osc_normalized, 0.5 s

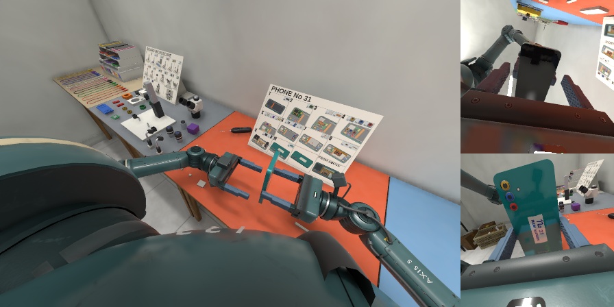R 359 49 191, 0 100 -1, 100 0 0, 78. L 357 102 160, 0 -100 0, 100 0 0, 94. Base. Head 28 47. Camera 100 38 558, 60 32 -73, 47 -88 0

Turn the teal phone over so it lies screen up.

[-0.002, 0.005, -0.002, 0.000, 0.000, 0.000, -0.37, 0.000, 0.000, 0.000, 0.004, 0.000, -0.003, -0.71, 0.000, 0.000, 0.000, 0.000, 0.000]
